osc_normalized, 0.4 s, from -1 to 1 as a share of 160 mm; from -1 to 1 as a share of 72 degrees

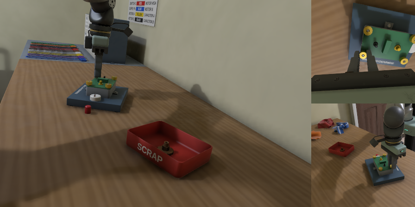R 611 401 70, 0 0 -100, -16 -99 0, 16. Camera 449 -385 256, 42 85 -32, 91 -40 14

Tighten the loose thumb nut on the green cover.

[0.000, -0.002, -0.001, 0.000, 0.001, -0.585, 1.00]
